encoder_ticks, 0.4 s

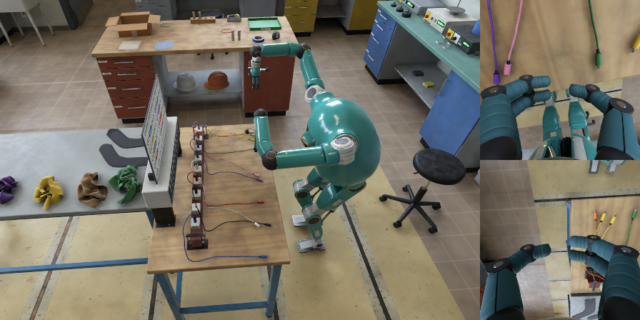R joints 64 117 -34 101 114 -93 -76, 394 -492 259, 1 0 -100, 1 100 0, 24, tips 0 -21 129, 12 20 130, -12 20 131. L joints 101 22 -65 95 81 -99 166, 412 -80 98, 0 0 -100, -29 -96 0, 24, tips 0 21 129, 12 -21 130, -12 -20 131. Torso joints 416. Base. Camera 612 1221 1300, -5 -71 -70, -100 8 -1
2778,3378,1659,3193,3349,985,1179,24,0,-21,129,12,20,130,-12,20,131,3202,2301,1314,3133,2966,920,3933,24,0,21,129,12,-21,130,-12,-20,131,416,0,0,2048

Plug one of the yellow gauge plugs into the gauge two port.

2778,3377,1659,3193,3349,985,1179,24,0,-22,130,12,21,130,-12,21,131,3202,2301,1314,3133,2966,920,3933,24,0,21,129,12,-20,130,-12,-20,131,416,0,-34,2047
